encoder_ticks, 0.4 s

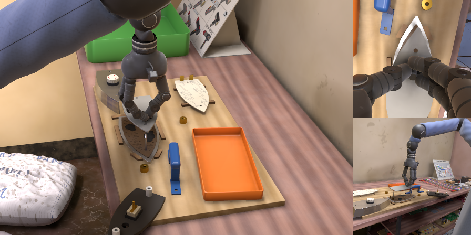R joints 132 35 -119 127 -66 24 7, 597 -138 122, 0 1 -100, -99 13 0, 0, tips 0 -12 176, 15 3 175, -15 15 178. Torso joints 548. Base. Camera 220 -1218 830, 34 78 -53, 93 -38 3
3547,2442,695,3495,1293,2325,2124,0,0,-12,176,15,3,175,-15,15,178,548,0,0,2048

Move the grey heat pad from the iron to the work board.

3514,2358,719,3412,1319,2338,2125,0,0,-7,173,15,3,175,-15,7,175,547,0,0,2048
